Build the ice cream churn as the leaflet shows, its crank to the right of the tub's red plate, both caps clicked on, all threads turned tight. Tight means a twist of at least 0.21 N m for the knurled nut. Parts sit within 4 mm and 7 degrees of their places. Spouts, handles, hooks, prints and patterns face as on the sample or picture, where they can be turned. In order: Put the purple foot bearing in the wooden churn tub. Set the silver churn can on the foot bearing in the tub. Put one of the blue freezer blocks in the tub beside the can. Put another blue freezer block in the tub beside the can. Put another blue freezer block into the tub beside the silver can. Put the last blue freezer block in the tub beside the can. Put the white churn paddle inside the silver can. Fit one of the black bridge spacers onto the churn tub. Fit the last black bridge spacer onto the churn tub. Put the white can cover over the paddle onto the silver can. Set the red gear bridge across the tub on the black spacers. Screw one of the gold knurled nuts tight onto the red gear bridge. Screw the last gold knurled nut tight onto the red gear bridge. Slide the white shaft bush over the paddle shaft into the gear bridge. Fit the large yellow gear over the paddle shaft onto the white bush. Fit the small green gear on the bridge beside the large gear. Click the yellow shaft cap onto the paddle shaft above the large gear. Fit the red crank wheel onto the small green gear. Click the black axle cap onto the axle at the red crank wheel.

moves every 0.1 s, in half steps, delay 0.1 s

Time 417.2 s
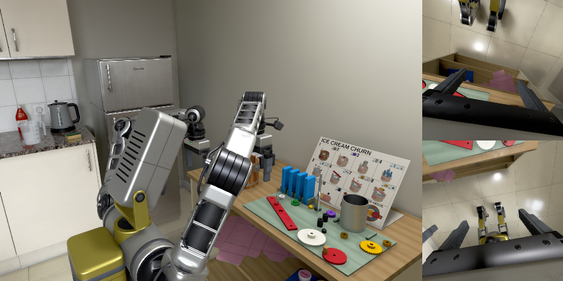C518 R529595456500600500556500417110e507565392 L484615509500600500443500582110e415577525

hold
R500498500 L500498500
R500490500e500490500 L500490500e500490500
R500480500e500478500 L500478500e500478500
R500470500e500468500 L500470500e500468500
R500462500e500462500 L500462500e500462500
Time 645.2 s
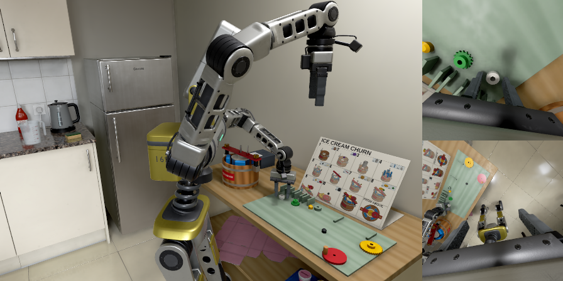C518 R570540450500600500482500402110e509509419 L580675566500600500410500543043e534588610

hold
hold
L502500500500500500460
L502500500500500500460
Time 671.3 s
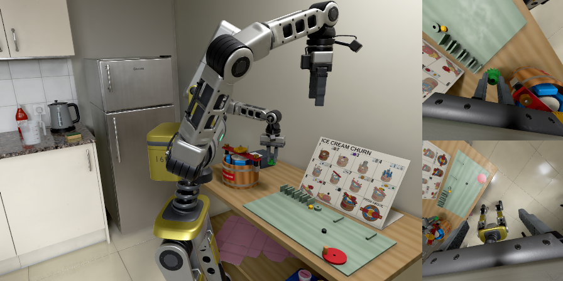C518 R570540450500600500482500402110e509509419 L568634583501600500410501543021e508572619

L442444569
L439446571
L439454573
L441466571
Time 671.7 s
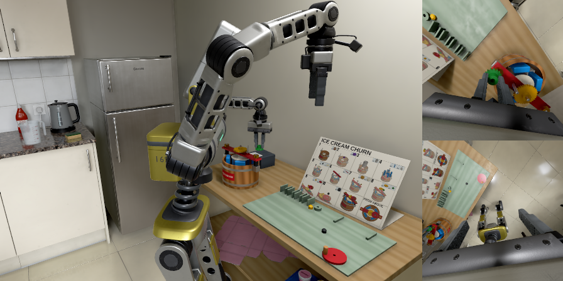C518 R570540450500600500482500402110e509509419 L555622599501600500410501543021e487568618

L450484562e442496481
L461500549e457506486
L475508530e475506492
L489512513e488498495
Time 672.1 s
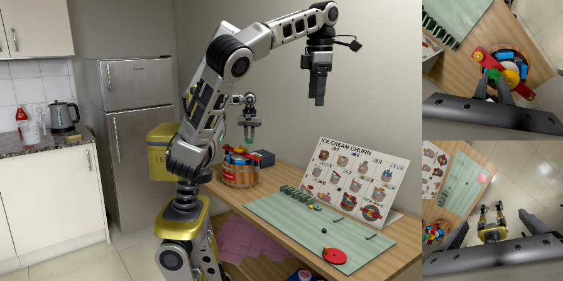C518 R570540450500600500482500402110e509509419 L545619611500600499410500543021e473567614

L498508504
L500502502
hold
hold
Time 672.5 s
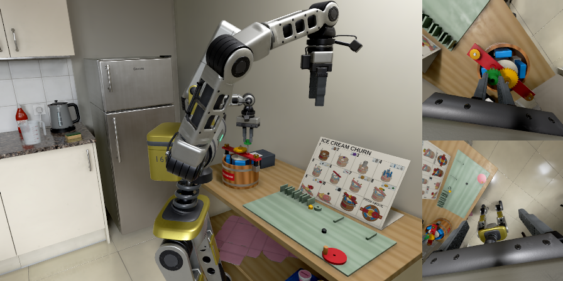C518 R570540450500600500482500402110e509509419 L544620612500600500410500543021e472567613

L500504500
L502508500
L500514500
L500520500
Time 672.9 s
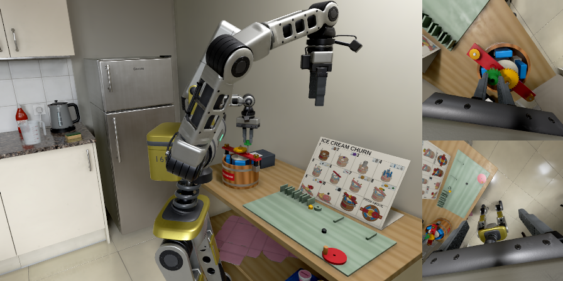C518 R570540450500600500482500402110e509509419 L544622612500600500410500543021e472567613

L500530500
L500538500
L500540500
L500536500
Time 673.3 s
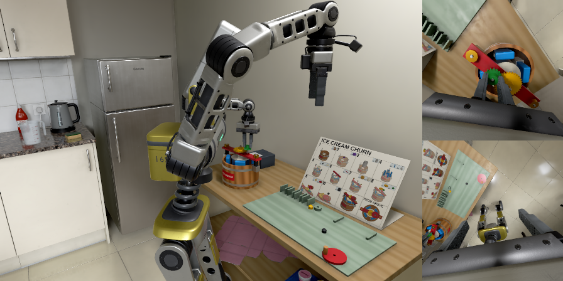C518 R570540450500600500482500402110e509509419 L544629612500600500410500543021e472567613

L500524500
L502510500
L500504500
hold
hold
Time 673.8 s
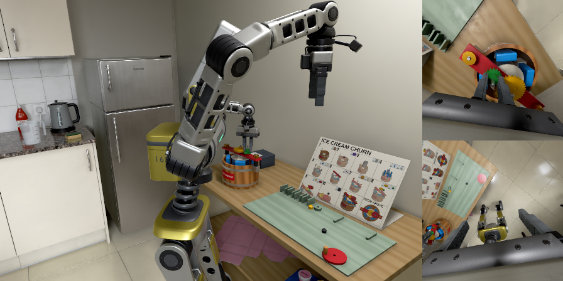C518 R570540450500600500482500402110e509509419 L544633612500600500410500543021e473567614

L500504500500500500514
hold
hold
hold
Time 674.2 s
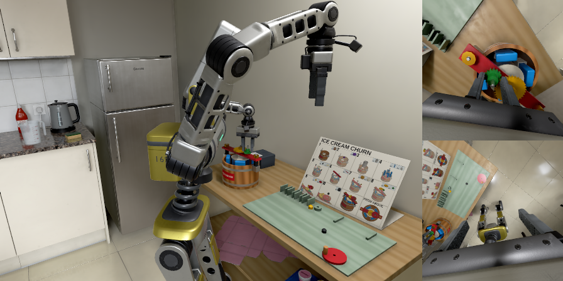C518 R570540450500600500482500402110e509509419 L544633612500600500410500543035e473567614

L500492500
L500482500
L504468500e500502500
L510450497500496500500e506504503
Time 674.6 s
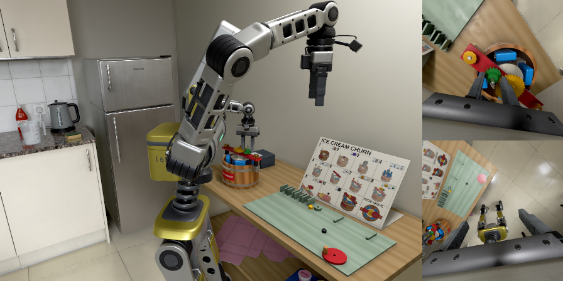C518 R570540450500600500482500402110e509509419 L544631612500600500410500543035e472567613

L525448488500490500500e521506510
L546462480500482500500
L565486472500474500500
L579512465500468502500
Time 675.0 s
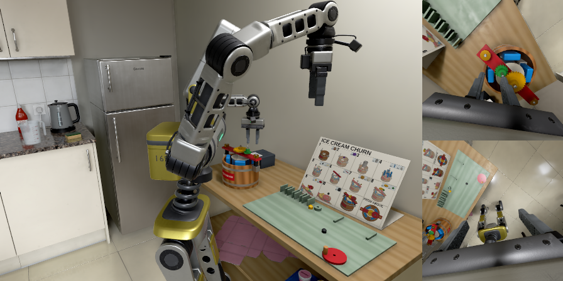C518 R570540450500600500482500402110e509508419 L552621609500600500406500533035e478568616

L586532460500464500500
L584544455500464500500
L581548453500464500500
L577548449500464498500
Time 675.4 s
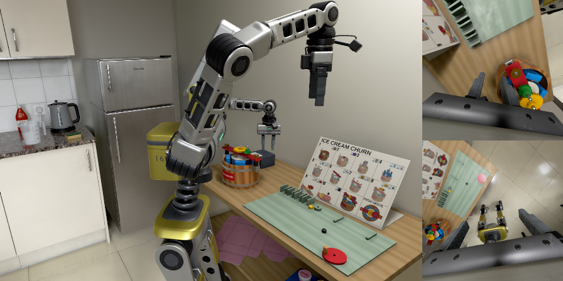C518 R570540450500600500482500402110e509508419 L570629600499600500400499507035e498570619

L573548444500464498500
L570548440500462498500
L564548436500462498500
L556548431500464500500
